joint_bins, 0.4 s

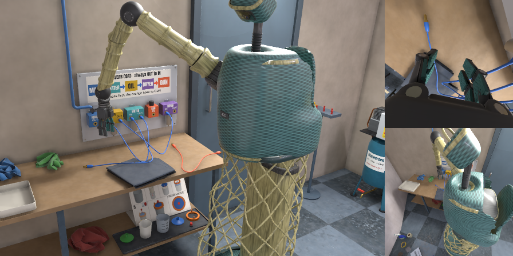R joints 132 26 -36 106 25 -26 -10, 526 -669 1002, -3 1 -100, -81 -59 2, 60. Torso joints 824. Base. Camera 1120 1189 1774, -50 -79 -36, -85 52 3

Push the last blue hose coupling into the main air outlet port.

94 134 160 97 115 136 112 137 128 128 128 128
